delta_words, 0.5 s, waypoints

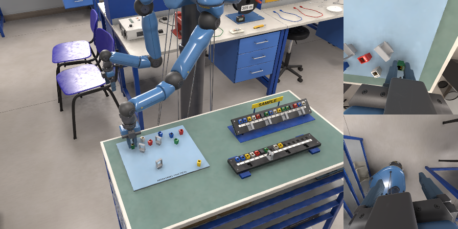R -438 1156 1778, 0 100 0, -52 0 86, 94. L -229 1110 1161, 1 100 0, -94 1 -33, 20. Base. Camera 1148, -2 62 78, 100 3 0

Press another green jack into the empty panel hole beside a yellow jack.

R right 0 L right 4 up 45 near 1 tipleft 1 close 20 B500500500
